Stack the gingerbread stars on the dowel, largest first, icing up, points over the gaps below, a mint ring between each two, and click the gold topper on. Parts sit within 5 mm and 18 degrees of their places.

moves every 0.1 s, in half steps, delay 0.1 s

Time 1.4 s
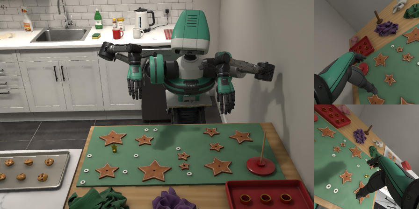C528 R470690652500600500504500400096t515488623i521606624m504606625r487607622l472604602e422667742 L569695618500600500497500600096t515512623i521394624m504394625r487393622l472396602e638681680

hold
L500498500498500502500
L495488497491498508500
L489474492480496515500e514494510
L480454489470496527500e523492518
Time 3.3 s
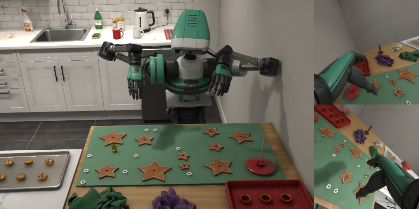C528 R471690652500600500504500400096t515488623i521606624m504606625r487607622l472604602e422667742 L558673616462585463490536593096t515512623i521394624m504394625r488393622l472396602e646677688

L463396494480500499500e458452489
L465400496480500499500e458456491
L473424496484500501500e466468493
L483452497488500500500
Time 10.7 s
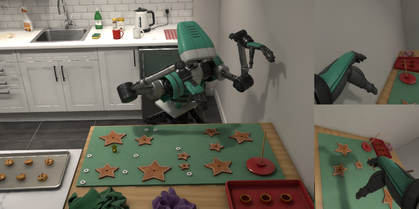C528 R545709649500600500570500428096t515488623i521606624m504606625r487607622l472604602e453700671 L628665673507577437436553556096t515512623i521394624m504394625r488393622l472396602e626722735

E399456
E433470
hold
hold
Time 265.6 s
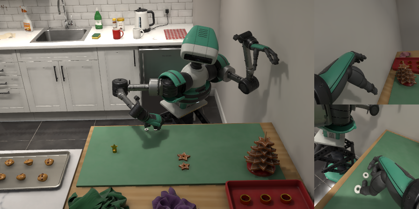C528 R487753667493591541598499519023t517520607i517573608m506544574r490541566l478539559e438715716 L631665666504577436439553560096t515512623i521394624m504394625r488393622l472396602e632722728

hold
hold
hold
R506506501
R513516502
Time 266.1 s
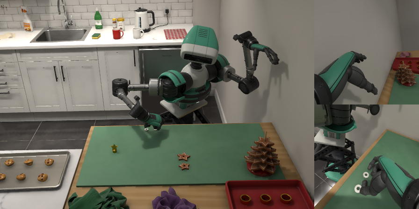C528 R487753667492591541598500519023t517520607i517573608m506544574r490541566l478539559e438715716 L631665666504577436439553560096t515512623i521394624m504394625r488393622l472396602e632722728

R513528502
R511532502e500510498
R506528501
R502518500
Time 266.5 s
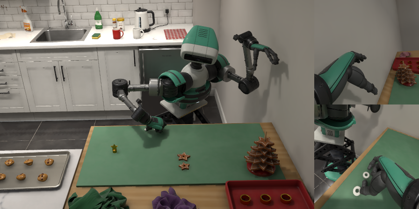C528 R489759667492591542598500519023t517520607i517573608m506544574r490541566l478539559e438715715 L631665666504577436439552560096t515512623i521394624m504394625r488393622l472396602e632722728

R500508500
hold
Ri499500500
hold
Rt499501500
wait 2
Rt500506500i500495501
R500500500t501511500i501489501
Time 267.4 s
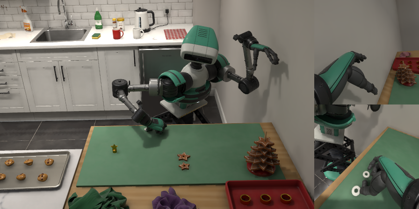C528 R490760667492591541598500519023t517520606i517573607m506544574r490541566l478539559e438716715 L631665666504577436439553560096t515512623i521394624m504394625r488393622l472396602e632722728

Rt500508500i500496500
R498500500t500502499i500499499m500500499r500500499l501500499
Rt500501499i500499499m500500497r500500497l501500497
Ri500498499
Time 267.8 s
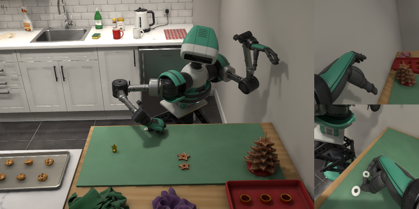C528 R490760667492591541598500519012t517529606i517567607m506544574r490541565l479539559e438716715 L631665666504577436439553560096t515512623i521394624m504394625r488393622l472396602e632722728

Rt500502499i500497499m500500497r500500497l501500497
Rt500501501i500498501m500500503r500500503l500500503
Rt500499501i500500501
Rt500502500i500498500m500500501r500500502l500500501
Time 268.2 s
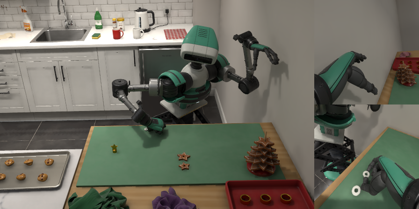C528 R489760667492591541598500519010t517530606i518565607m506544571r490540563l479539557e438716715 L631665666504577436439553560096t515512623i521394624m504394625r488393622l472396602e632722728

Rt500502499m500500497r500500497l500500498
hold
Rm500500497r500500497l500500498
Ri500498499m500500497r500501498l500501498
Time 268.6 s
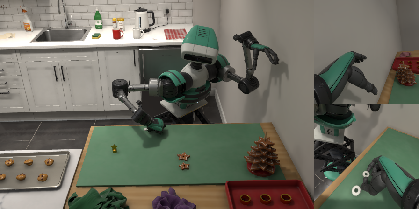C528 R489760667492591541598500519009t517530606i518565608m507544571r490540563l479539557e438716715 L631665666504577436439553560096t515512623i521394624m504394625r488393622l472396602e632722728

hold
Rt500502500
hold
hold
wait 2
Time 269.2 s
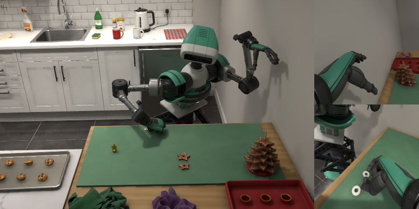C528 R489760667492591541598500519008t517531606i518564607m507543568r490541561l478540555e438716715 L631665666504577436439553560096t515512623i521394624m504394625r488393622l472396602e632722728

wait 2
R500496500r499500499l500500499
R502482500t501502499
R509470492500504500500
R529462479500512500500i500497499m500500499
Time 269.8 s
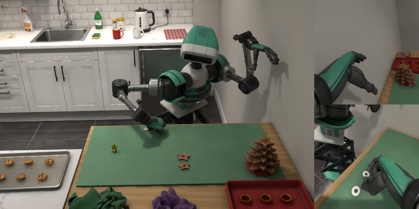C528 R490758667492591541598500519008t518531606i518564607m507543568r490541560l478540555e438716715 L631665666504577436439553560096t515512623i521394624m504394625r488393622l472396602e632722728

R550460461500522500500r500501499
R571458443500532500500t500502499
R585456431500540500500t500503499m500501499l501501499
R591454428500544498500t500504499i500497499r500500499
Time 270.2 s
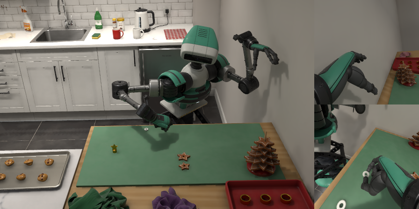C528 R502749658499591542600501501007t518531606i518563607m507544567r490542560l478540554e439715708 L631665666504577436439553560096t515512623i521394624m504394625r488393622l472396602e632722728

R593454427500544498500m500501498r500500498l500501498
R593454427500544498500e519500434
R593454427498544498500r500501499e525502431
R595454427498544498500m500500499
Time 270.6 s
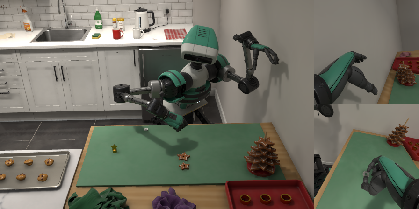C528 R522740642512590541595501470007t518532606i518563607m507545565r490542558l478541552e442713694 L631665666504577436439553560096t515512623i521394624m504394625r488393622l472396602e632722728

R595454427500544498500
R593454427498544500500
R593454427498544500500
R595454427498544498500
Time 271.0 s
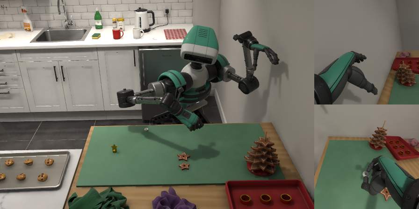C528 R542730627524591535582501442007t518532606i518563607m507545564r490543558l478541552e450713679 L631665666504577436439553560096t515512623i521394624m504394625r488393622l472396602e632722728

R595454427498544498500
R595454429498544498500
R595454429498544500500e593508425
R595454427498544500500e606496431
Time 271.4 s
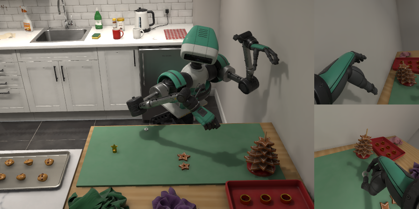C528 R562720612534590526560500420007t518532606i518563607m507545564r490543558l478541552e465716661 L631665666504577436439553560096t515512623i521394624m504394625r488393622l472396602e632722728

R595452429498544500500e610486443
R595454429498546500500
R595454429498546500500
R595458429498544500500
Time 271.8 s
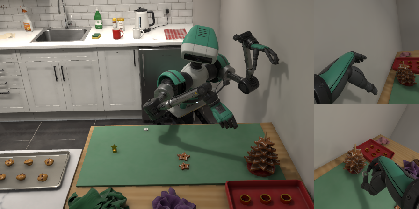C528 R583711596540590515532501405007t518532606i518563607m507545564r490543558l478541552e489714648 L631665666504577436439553560096t515512623i521394624m504394625r488393622l472396602e632722728

R595464429498544500500t500503499
R590476432496542501500
R577488442496536501500i500497499
R554496458496526501500
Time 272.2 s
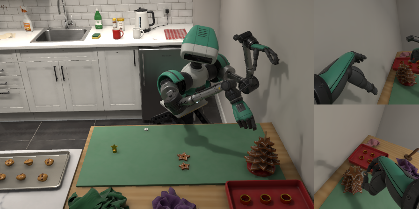C528 R602704581543590503504501400006t518533606i518563607m507545564r490543558l478541552e517706646 L631665666504577436439553560096t515512623i521394624m504394625r488393622l472396602e632722728

R530500475496516501500
R510502488
R501498496498504500500
hold
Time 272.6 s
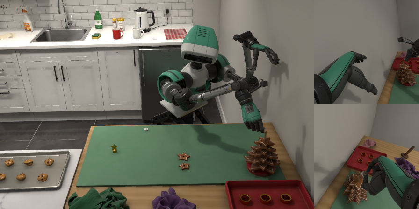C528 R608704577542591498494500400006t518533606i518562607m507545564r490543558l478541552e529702649 L631665666504577436439553560096t515512623i521394624m504394625r488393622l472396602e632722728

hold
hold
R509502503
R517504505
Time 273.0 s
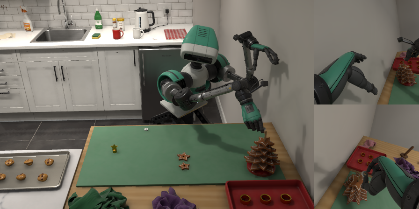C528 R609704577542591497493500400006t518533606i518562607m507545564r490543558l478541552e530701649 L631665666504577436439553560096t515512623i521394624m504394625r488393622l472396602e632722728

R521504506
R519504507
hold
R502504502
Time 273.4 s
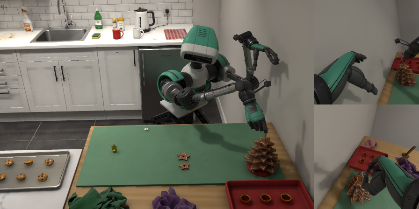C528 R613705578542591497493500400006t518533606i518562607m507545564r490543558l478541552e533701650 L631665666504577436439552560096t515512623i521394624m504394625r488393622l472396602e632722728

R498506500e493496497
R500512500
R500514500
R500516502
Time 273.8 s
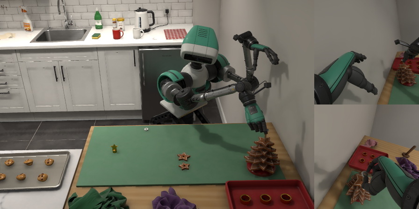C528 R613707578542591497493500400006t518533606i518562607m507545564r490543558l478541552e532701650 L631665666504577436439552560096t515512623i521394624m504394625r488393622l472396602e632722728

R500514500
R500514500t500504498
R500510500
hold
